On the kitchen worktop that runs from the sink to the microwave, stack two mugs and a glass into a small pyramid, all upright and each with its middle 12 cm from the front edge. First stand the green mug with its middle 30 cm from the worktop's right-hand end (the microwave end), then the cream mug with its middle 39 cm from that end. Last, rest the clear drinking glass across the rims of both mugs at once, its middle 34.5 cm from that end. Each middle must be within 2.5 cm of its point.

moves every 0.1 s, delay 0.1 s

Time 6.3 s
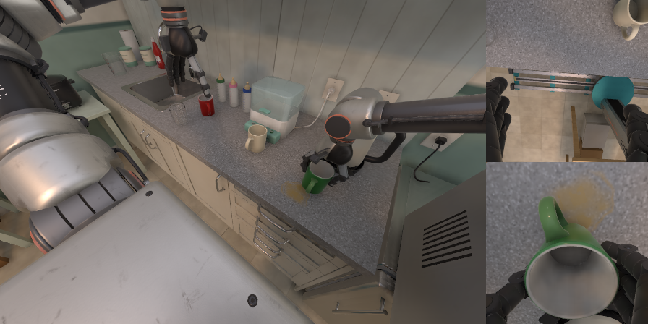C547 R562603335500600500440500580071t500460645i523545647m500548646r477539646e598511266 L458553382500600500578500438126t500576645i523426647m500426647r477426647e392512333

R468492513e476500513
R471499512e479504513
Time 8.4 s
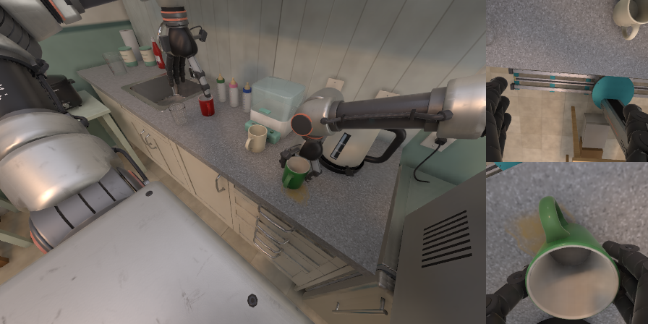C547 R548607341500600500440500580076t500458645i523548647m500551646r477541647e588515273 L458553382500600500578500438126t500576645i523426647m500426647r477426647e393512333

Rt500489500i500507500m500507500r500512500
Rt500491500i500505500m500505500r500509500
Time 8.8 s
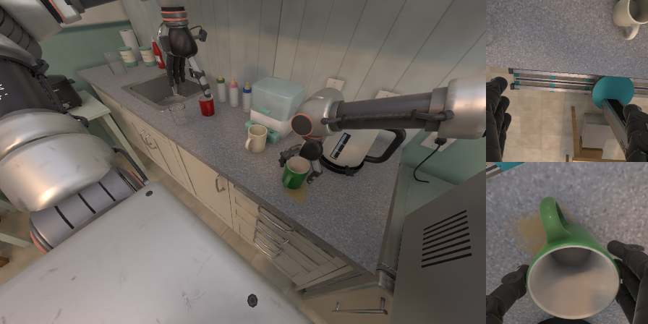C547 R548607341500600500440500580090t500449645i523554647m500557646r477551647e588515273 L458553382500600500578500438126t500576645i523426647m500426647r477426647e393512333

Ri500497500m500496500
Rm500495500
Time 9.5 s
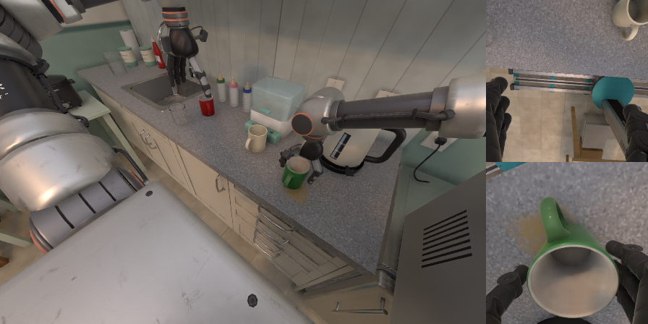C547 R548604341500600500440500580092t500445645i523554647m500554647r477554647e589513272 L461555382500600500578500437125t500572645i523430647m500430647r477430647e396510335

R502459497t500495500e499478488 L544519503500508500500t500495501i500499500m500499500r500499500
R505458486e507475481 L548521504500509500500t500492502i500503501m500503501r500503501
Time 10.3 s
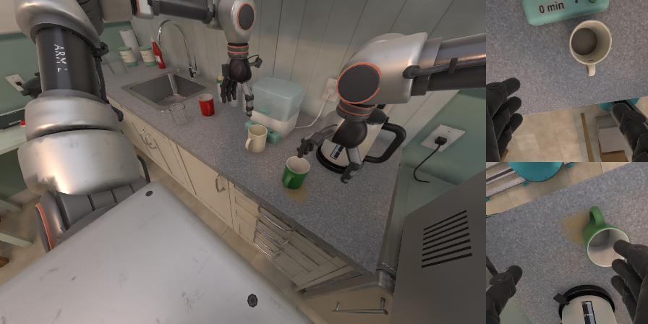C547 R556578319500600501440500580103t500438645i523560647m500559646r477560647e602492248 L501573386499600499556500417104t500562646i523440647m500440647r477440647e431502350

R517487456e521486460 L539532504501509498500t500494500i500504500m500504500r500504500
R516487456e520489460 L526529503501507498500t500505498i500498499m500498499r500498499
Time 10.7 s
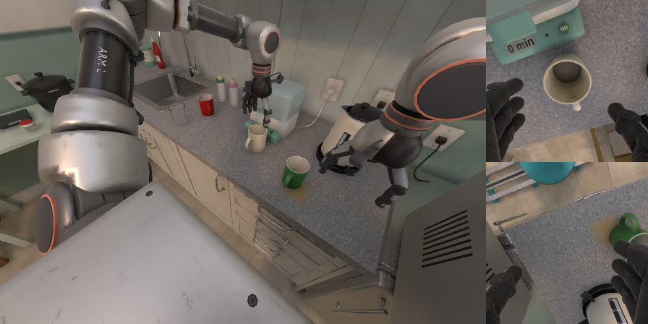C547 R564572300500600501440499580103t500438645i523560647m500559646r477560647e611487230 L515586388499600499546500411098t500558646i523442647m500442647r477442647e442506355

R508494477 L501504500501501499500
R504497489 Li500499500m500499500r500499500
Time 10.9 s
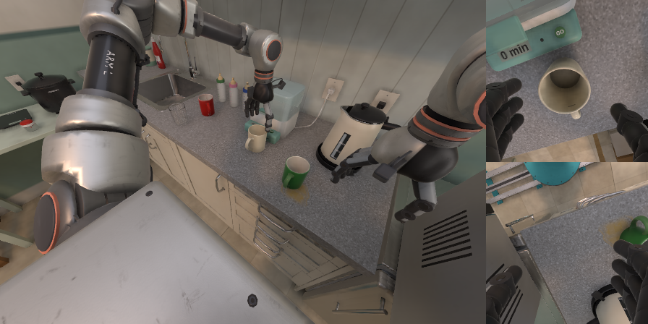C547 R566570294500600501440499580103t500438645i523560647m500559646r477560647e613486226 L516588388500600499545500411102t500561645i523441647m500441647r477441647e443506356

R501499497 L499500501500500500500
hold
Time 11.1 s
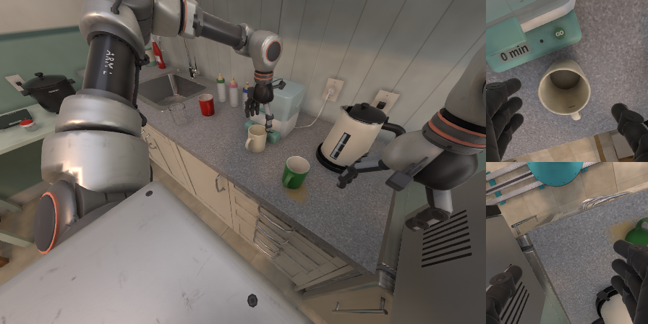C547 R567570292500600500440500580103t500438645i523560647m500559646r477560647e613486225 L516588388500600500544500410103t500561645i523440647m500440647r477440647e443506356

hold
L499509501
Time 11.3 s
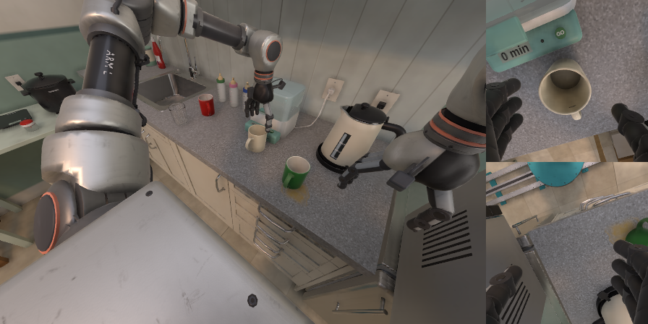C547 R567570292500600500440500580103t500438645i523560647m500559646r477560647e613486225 L516588388500600500545500411103t500561645i523440647m500440647r477440647e443506355

L497519501t500496500i500502500m500502500r500502500
L497530501t500491500i500508500m500508500r500508500
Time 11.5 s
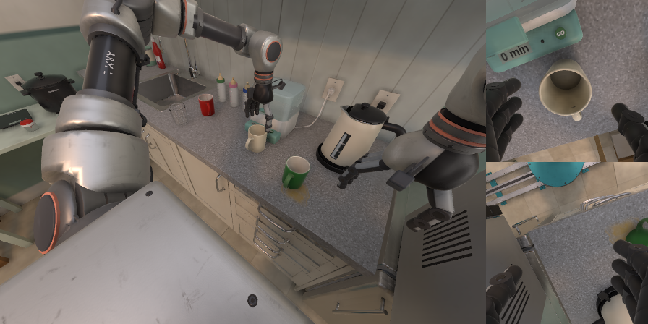C547 R567570292500600500440500580103t500438645i523560647m500559646r477560647e613486225 L515591388500600500545500411103t500561645i523440647m500440647r477440647e443508357

L499536501t500492500i500501500m500501500r500501500
L500532501t500494501i500502501m500502501r500502501
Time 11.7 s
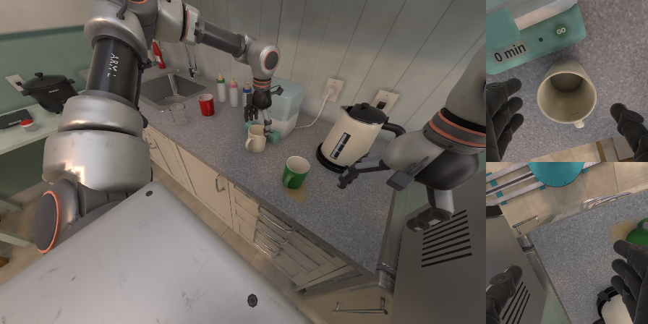C547 R567570292500600500440500580103t500438645i523560647m500559646r477560647e613486225 L515598389500600500545500411094t500557645i523444647m500444647r477444647e444511358

L500524500t500503500i500502500m500502500r500502500
L500513499t500501500i500504500m500504500r500504500
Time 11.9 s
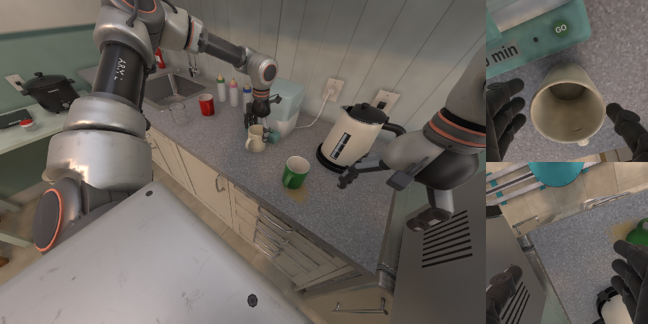C547 R567570292500600500440500580103t500438645i523560647m500559646r477560647e613486225 L515605389500600500545500411093t500554645i523444647m500444647r477444647e445513359

Lt500499499
Lt500496500i500504500m500504500r500504500
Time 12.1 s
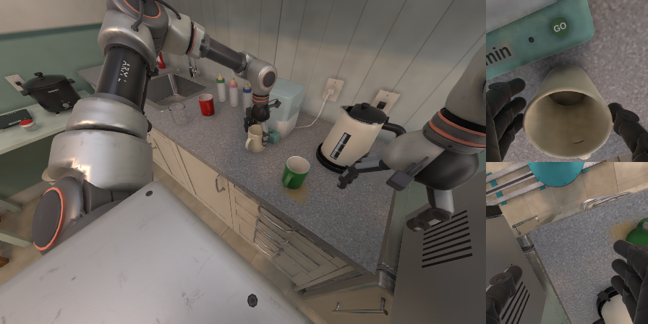C547 R567570292500600500440500580103t500438645i523560647m500559646r477560647e613486225 L515607388500600500545500411092t500556645i523446647m500446647r477446647e445513359

Lt500494500i500507500m500507500r500507500
Lt500490500i500511500m500511500r500511500
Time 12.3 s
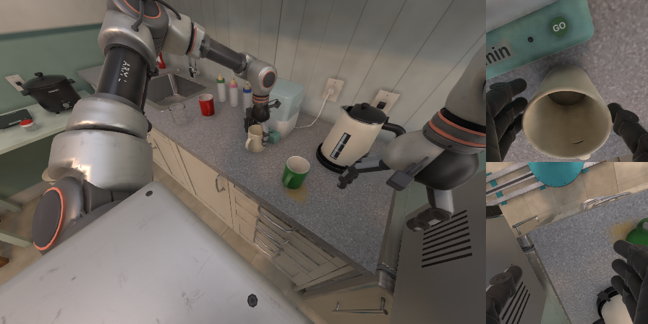C547 R567570292500600500440500580103t500438645i523560647m500559646r477560647e613486225 L515607388500600500545500411088t500554645i523448647m500448647r477448647e445513360

Lt500491500i500511500m500511500r500511500
Lt500492500i500510500m500510500r500510500
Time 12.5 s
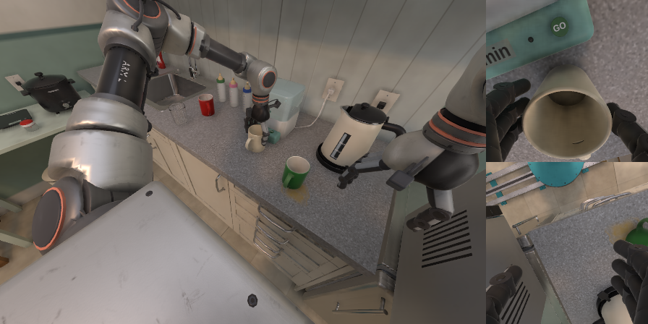C547 R567570292500600500440500580103t500438645i523560647m500559646r477560647e613486225 L515607388500600500545500411076t500549645i523455647m500455647r477455647e445513359

Lt500506500i500505500m500499500r500505500
Lt500502500i500501500m500501500r500501500
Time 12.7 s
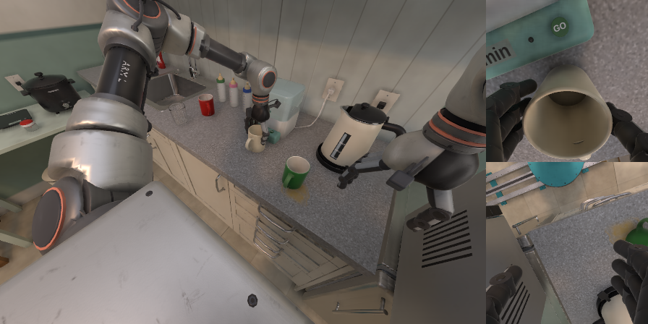C547 R567570292500600500440500580103t500438645i523560647m500559646r477560647e613486225 L515607389500600500545500411073t500547645i523460647m500456647r477460647e445513359

Lt500491499i500504499m500506499r500504499
Lt500480498i500509499m500511499r500509499
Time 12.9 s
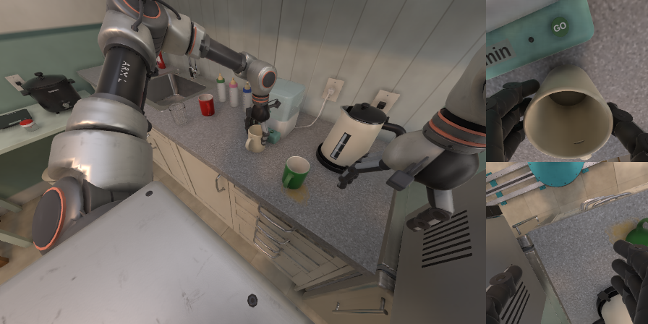C547 R567570292500600500440500580103t500438645i523560647m500559646r477560647e613486225 L515607389500600500545500411074t500548645i523461647m500456647r477461647e445513359

Lt500476497i500511498m500513499r500511498
Lm500513499
Lt500475496i500514498m500518498r500515498
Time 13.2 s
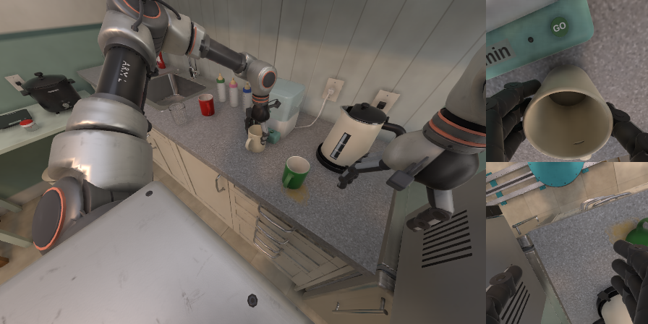C547 R567570292500600500440500580103t500438645i523560647m500559646r477560647e613486225 L515607388500600500545500411071t500546645i523463646m500457647r477463646e445513359

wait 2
L501493499r500514498
L502486496500502500500
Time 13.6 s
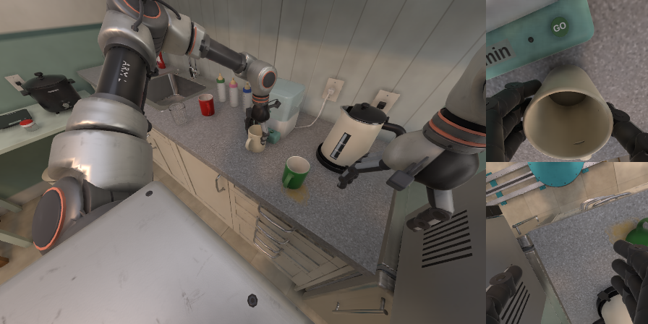C547 R567570292500600500440500580103t500438645i523560647m500559646r477560647e613486225 L515606388500600500545500411071t500546645i523463646m500457647r477463646e445513359

L505481486500507500500
L509480476500512500500
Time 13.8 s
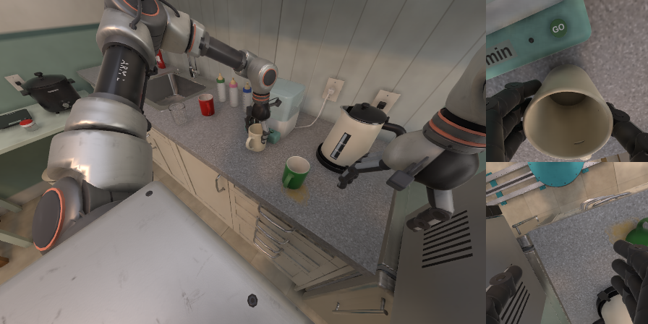C547 R567570292500600500440500580103t500438645i523560647m500559646r477560647e613486225 L515603387500600500542500409071t500546645i523463646m500457647r477463646e444511358

L512486472500515500500
L513492471500516500500
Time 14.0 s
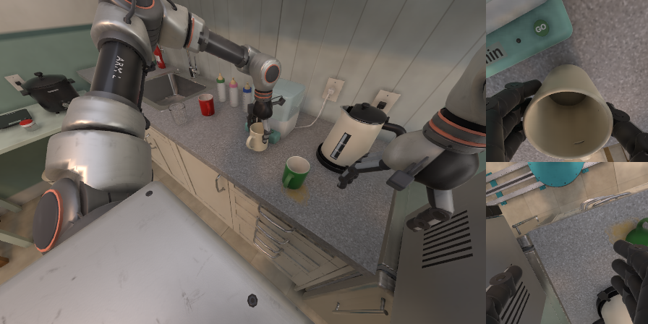C547 R567570292500600500440500580103t500438645i523560647m500559646r477560647e614486225 L518599381500600500533500405071t500546645i523463646m500457647r477463646e445508357

L512496471499516500500
L512498472499516500500
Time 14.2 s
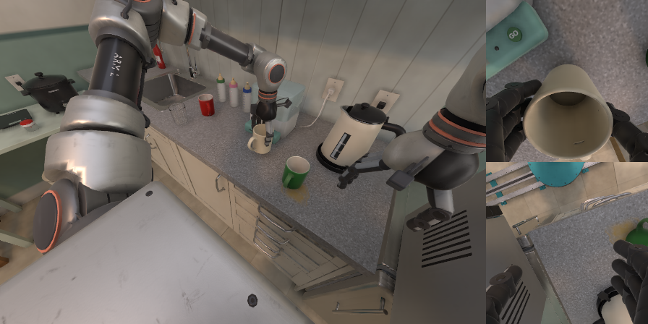C547 R567570292500600500440500580103t500438645i523560647m500559646r477560647e613486225 L520598375500600501521501402071t500546645i523463646m500457647r477463646e446507356

R500500500 L511500472500516500500
L512501471500516500500
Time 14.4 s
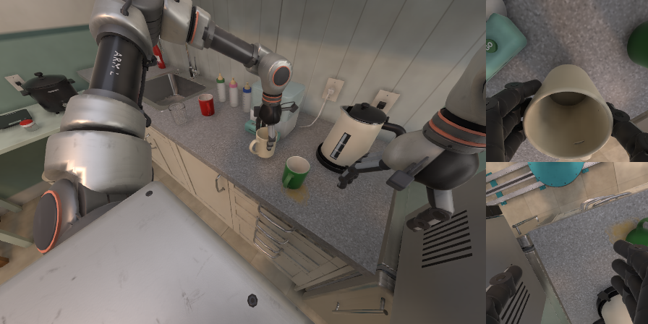C547 R567570292500600500440500580103t500438645i523560647m500559646r477560647e613486225 L523598369500600500509500400071t500546645i523463646m500457647r477463646e449506356

L511502472499514500500e509503502
L510505474499512500500e506511506
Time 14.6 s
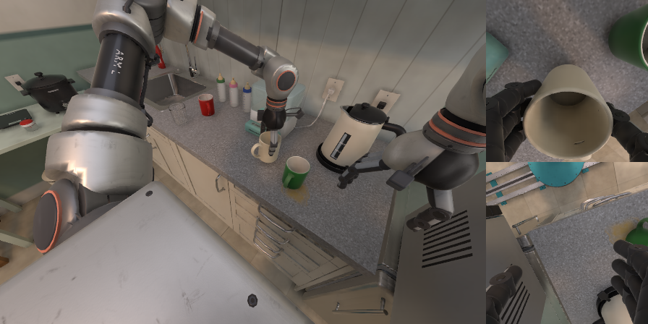C547 R567570292500600500440500580103t500438645i523560647m500559646r477560647e613486225 L526599363500600501497501400071t500546645i523463646m500457647r477463646e451506356

L508508481499508500500e507511506
L505510488500505500500
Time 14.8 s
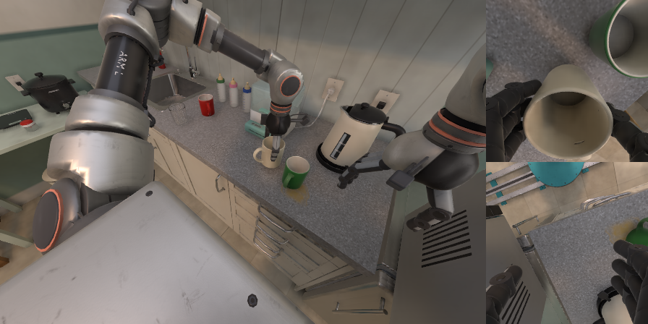C547 R567570292500600500440500580103t500438645i523560647m500559646r477560647e613486225 L528600357500600500488500401071t500546645i523464646m500457647r477463646e452509358

L503506494
hold
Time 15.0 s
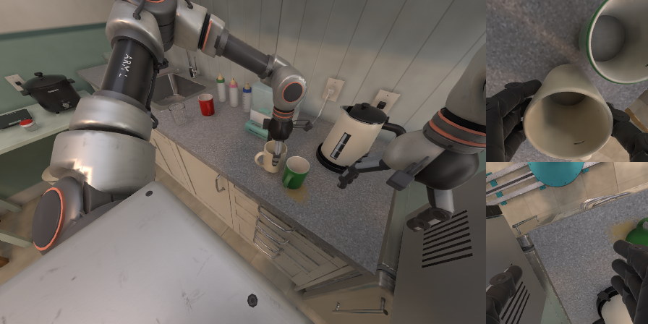C547 R567570292500600500440500580103t500438645i523560647m500559646r477560647e613486225 L529602355500600500485500401071t500546645i523464646m500457647r477463646e454509357

hold
L499499500
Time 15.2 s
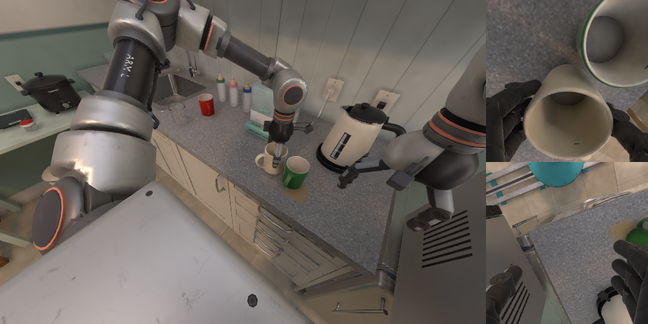C547 R567570292500600500440500580103t500438645i523560647m500559646r477560647e613486225 L529603355500600500485500401071t500546645i523464646m500457647r477463646e454509358

hold
hold
